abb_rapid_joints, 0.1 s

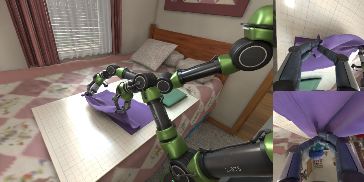R joints 5 47 47 20 -41 -140, 862 -172 104, 36 66 -66, -83 54 9, 0, tips 0 -4 140, 12 8 144, -12 7 144. L joints -34 20 114 -18 -82 -168, 569 -41 171, 25 -1 -97, 94 -25 24, 0, tips 0 5 140, 12 -7 144, -12 -8 144. Torso joints 472. Base. Camera 347 438 614, 24 -82 -53, -94 -33 9
T_ROB_R: MoveAbsJ [5.2,46.8,47.5,20.0,-41.4,-140.3], vmax, fine, tool0;
T_ROB_R: g_MoveTo 0.0;
T_ROB_R: Set_thumb [0.0,-3.9,140.4];
T_ROB_R: Set_index [11.5,8.2,144.4];
T_ROB_R: Set_middle [-11.5,6.6,143.7];
T_ROB_L: MoveAbsJ [-33.5,19.8,113.9,-17.6,-81.7,-167.9], vmax, fine, tool0;
T_ROB_L: g_MoveTo 0.0;
T_ROB_L: Set_thumb [0.0,4.6,140.4];
T_ROB_L: Set_index [11.5,-7.1,143.8];
T_ROB_L: Set_middle [-11.5,-8.0,144.4];
Set_torso [472.0];
Set_base [0.0,0.0,0.0];

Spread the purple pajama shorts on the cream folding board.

T_ROB_R: MoveAbsJ [5.4,47.4,51.3,18.2,-46.7,-137.9], vmax, fine, tool0;
T_ROB_R: Set_thumb [0.0,16.4,127.5];
T_ROB_R: Set_index [11.5,-11.9,133.9];
T_ROB_R: Set_middle [-11.5,-11.5,133.7];
T_ROB_L: MoveAbsJ [-33.2,22.7,116.3,-17.9,-86.1,-167.8], vmax, fine, tool0;
T_ROB_L: Set_thumb [0.0,-15.5,127.6];
T_ROB_L: Set_index [11.5,11.3,134.0];
T_ROB_L: Set_middle [-11.5,12.9,133.5];
